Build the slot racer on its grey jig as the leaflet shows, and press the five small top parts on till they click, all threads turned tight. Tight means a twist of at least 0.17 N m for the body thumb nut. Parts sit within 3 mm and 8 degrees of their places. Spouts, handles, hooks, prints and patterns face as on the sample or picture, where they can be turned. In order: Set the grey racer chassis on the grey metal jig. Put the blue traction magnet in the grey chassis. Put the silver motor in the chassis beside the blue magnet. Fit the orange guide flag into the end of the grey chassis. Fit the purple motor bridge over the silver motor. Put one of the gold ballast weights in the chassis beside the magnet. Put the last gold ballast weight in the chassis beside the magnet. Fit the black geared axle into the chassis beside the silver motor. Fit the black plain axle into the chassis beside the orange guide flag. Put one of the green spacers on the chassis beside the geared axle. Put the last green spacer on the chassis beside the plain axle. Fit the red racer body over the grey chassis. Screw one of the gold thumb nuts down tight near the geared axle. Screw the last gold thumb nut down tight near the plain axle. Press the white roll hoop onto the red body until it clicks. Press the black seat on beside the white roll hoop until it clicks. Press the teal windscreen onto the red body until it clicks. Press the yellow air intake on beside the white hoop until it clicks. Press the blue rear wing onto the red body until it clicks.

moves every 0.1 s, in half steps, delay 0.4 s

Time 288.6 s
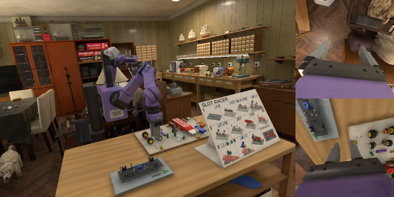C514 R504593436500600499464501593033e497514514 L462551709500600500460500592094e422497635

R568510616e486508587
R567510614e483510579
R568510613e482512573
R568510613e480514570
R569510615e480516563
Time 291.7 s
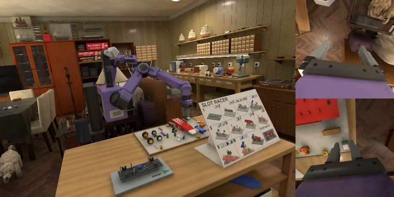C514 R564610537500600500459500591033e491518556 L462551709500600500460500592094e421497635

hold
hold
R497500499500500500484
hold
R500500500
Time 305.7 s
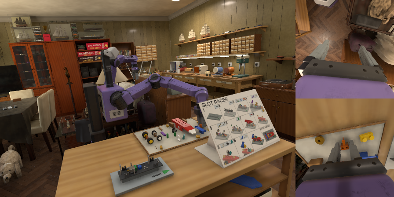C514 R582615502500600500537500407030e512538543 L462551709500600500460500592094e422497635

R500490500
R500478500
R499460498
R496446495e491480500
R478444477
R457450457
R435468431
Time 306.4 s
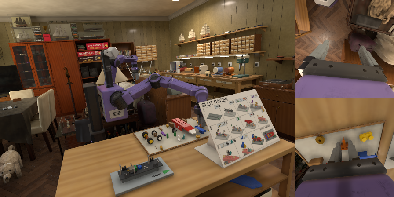C514 R582613502500600500537500407023e511538543 L462551709500600500460500592094e422497635

R421482416e484466490
R414494406e489474486
R413496404e490476480
R413496404e491478473
R412494405e493480468
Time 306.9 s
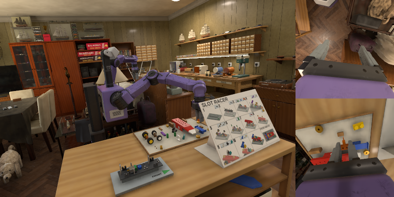C514 R576603495501600500537500407023e508530542 L462551709500600500460500592094e422497635

R412496405e495484462
R412496405e497484457
R413496404e496486451
R415496403e498490445
R415496403e497494439
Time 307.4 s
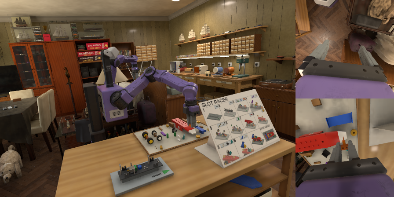C514 R556601474501600500537500407023e505525537 L462551709500600500460500592094e422497635

R415496403e495496436
R416496401e495498429
R418496400e492500424
R422496398e489504418
R423496397e486508416
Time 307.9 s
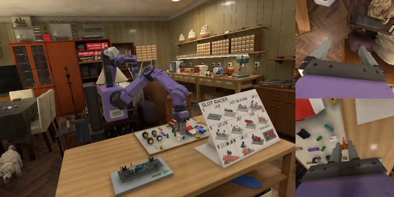C514 R537600452500600500537500407023e504522526 L462551709500600500460500592094e422497635

R428496397e480512414
R432496402e479514415
R444500416e480516427
R454504433e483516442
R467514451
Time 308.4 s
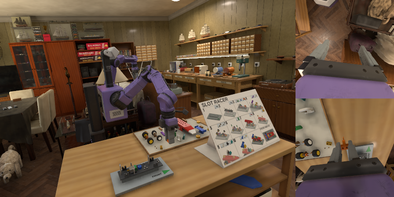C514 R518600429500600500537500407023e502522508 L462551709500600500460500592094e421497635

R476522465
R484530477
R492530488
R497520495
R500510500
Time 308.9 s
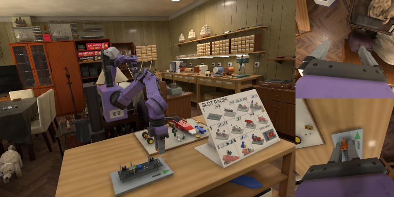C514 R506600411500600500537500407023e497525493 L462551709500600500460500592094e422497635

hold
hold
hold
R500506500
R498510501
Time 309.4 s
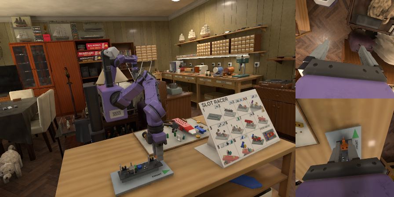C514 R504606408500600500537500407023e497528489 L462551709500600500460500592094e422497635

R498514501
R498512501
R500514500
R500514500
R500514500
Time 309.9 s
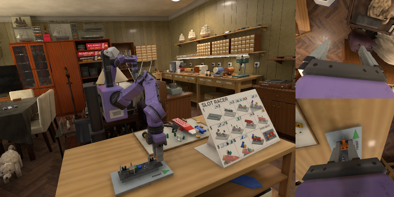C514 R503607408500600500537500407023e497528489 L462551709500600500460500592094e422497635

R500512500
R500506500
R500500500
hold
hold
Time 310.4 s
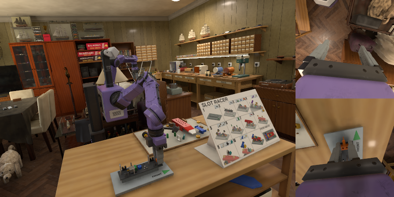C514 R504610408500600500537500407023e497529488 L462551709500600500460500592094e422497635

hold
hold
R498500501500500500510
R498500501500500500506
hold
hold
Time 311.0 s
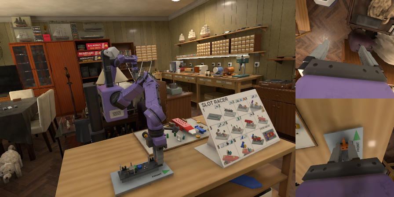C514 R504610408500600500537500407023e497529488 L462551709500600500460500592094e422497635

R500492500
R500480500
R500466500
R500452500
R500440500e494484510
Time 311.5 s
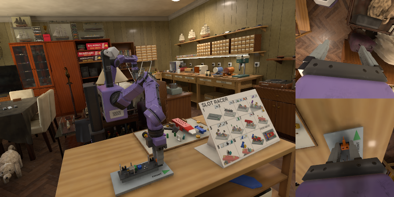C514 R503610409500600500537500407029e497529488 L462551709500600500460500592094e422497635

R500434500
R502444517500500500532
R507458546
R510480580
R514498607
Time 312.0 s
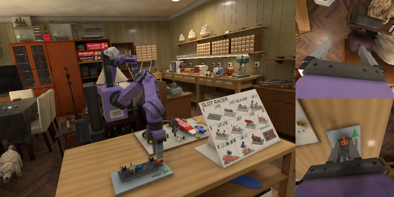C514 R503601408500600500537500407029e496526490 L462551709500600500460500592094e422497635

R517512621e524476609
R515518626503502501500e519484613
R516520628e513488614
R516522628e501490613
R516520628e495494614
